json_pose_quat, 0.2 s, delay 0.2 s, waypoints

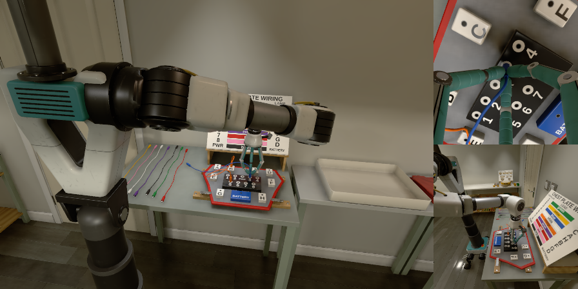R 531 -395 928, 1 0 -100, -100 1 -1, 3, tips 0 -7 200, 7 4 199, -7 4 200. Base. Camera -415 -365 1549, 88 12 -46, 14 -99 2
{"arm": {"position": [0.531, -0.395, 0.928], "rotation": [0.004, -0.705, 0.709, -0.001], "gripper": 0.003, "thumb": [0.000, -0.007, 0.200], "index": [0.007, 0.004, 0.199], "middle": [-0.007, 0.004, 0.200]}, "base": [0.000, 0.000, 0.000]}

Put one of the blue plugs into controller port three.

{"arm": {"position": [0.530, -0.395, 0.926], "rotation": [0.005, -0.705, 0.709, 0.003], "gripper": 0.000, "thumb": [0.000, -0.004, 0.200], "index": [0.004, 0.003, 0.199], "middle": [-0.003, 0.002, 0.199]}}
